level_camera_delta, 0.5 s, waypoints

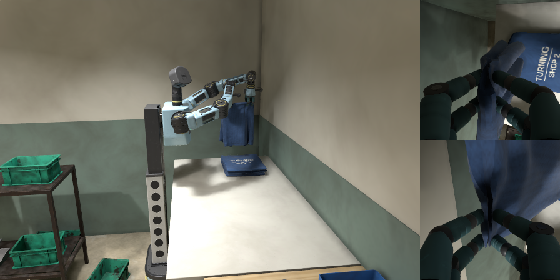R 116 359 2246, -7 72 69, 7 69 -72, 4, tips 19 -10 131, 19 10 130, -19 8 130, -19 -11 132. L 285 359 2261, -2 96 29, 9 29 -95, 4, tips 18 10 128, 19 -11 129, -19 -12 129, -19 8 128. Base. Camera 801, -1 27 96, 100 2 0

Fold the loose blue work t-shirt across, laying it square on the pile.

R500500499500500500496t500527483i500464475m500465475r500540470 L500500499500500500496t500482490i500532478m500533478r500472481 B503557500
